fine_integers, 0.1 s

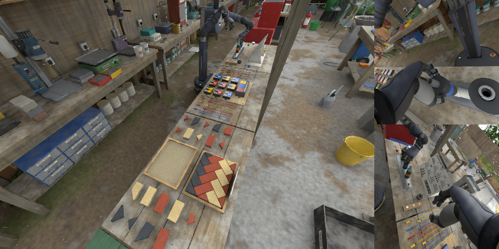R 372 -481 423, 0 1 -100, 71 71 0, 27, tips 15 26 124, 23 68 126, 7 68 125, -10 40 66, -21 39 59. L 439 -3 158, 0 0 -100, 79 61 0, 51, tips 16 -13 124, 24 -78 125, 7 -79 125, -10 -41 57, -22 -41 52. Base. Camera 863 -2421 959, -34 60 -72, 89 45 -5
37177,-48104,42277,-12007,-28971,-94,2709,1536,2581,12443,2336,6773,12555,668,6807,12519,-1008,3987,6557,-2138,3899,5938,43916,-309,15752,-13853,-28161,33,5084,1633,-1261,12432,2440,-7825,12526,657,-7864,12550,-983,-4097,5674,-2218,-4129,5162,0,0,0

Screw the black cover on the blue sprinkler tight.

37167,-48043,42311,-12007,-28972,-89,2750,1530,2590,12443,2332,6768,12556,666,6811,12516,-1013,3993,6515,-2105,3899,5937,43931,-234,15761,-7515,-30486,-19,5779,1636,-858,12432,2333,-8277,12526,657,-8363,12550,-996,-4107,5794,-2192,-4129,5189,-5,0,2
